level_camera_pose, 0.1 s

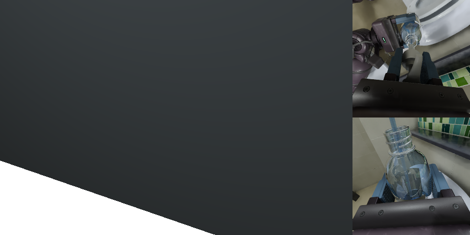R 178 847 1004, 64 0 -77, -77 -1 -64, 61. L 173 711 1009, 1 100 1, 30 1 -95, 32. Camera 911, -3 55 83, 100 5 0
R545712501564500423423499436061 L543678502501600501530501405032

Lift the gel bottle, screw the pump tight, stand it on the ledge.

R545711501564500423423499436055 L543681502501600501530501405000
